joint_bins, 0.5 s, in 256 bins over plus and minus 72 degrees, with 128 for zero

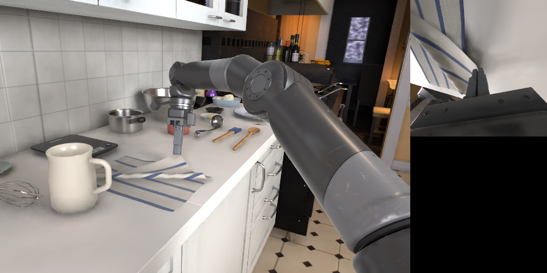R joints 5 61 28 39 -13 97 -49, 770 85 953, -27 14 -95, 83 -46 -30, 1. Camera -28 284 1257, 90 -32 -30, -32 -95 4

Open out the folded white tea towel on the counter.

134 126 122 129 130 116 149 1
